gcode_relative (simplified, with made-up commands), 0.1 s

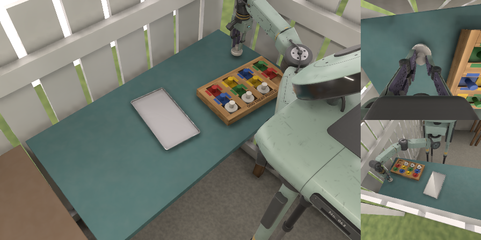R 773 -372 68, 1 -1 -100, -100 2 -1, 21. Base. Camera -24 569 996, 50 -38 -78, -61 -80 0

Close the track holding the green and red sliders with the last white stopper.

G91 G1 X-19.1 Y0.3 Z11.9 A0.0 B0.0 C0.0 S15.6
